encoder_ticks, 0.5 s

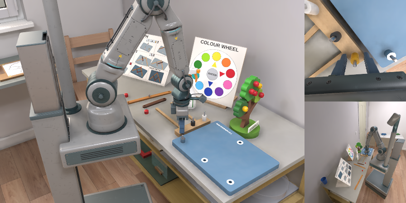R joints 11 27 7 142 -16 12 27, 372 -20 38, 0 0 -100, -26 -97 0, 40. Torso joints 447. Camera 1 -1087 852, 19 83 -52, 97 -25 -4
2168,2355,2133,3660,1864,2184,2354,40,447

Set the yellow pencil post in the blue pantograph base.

2162,2359,2128,3659,1862,2179,2358,0,447
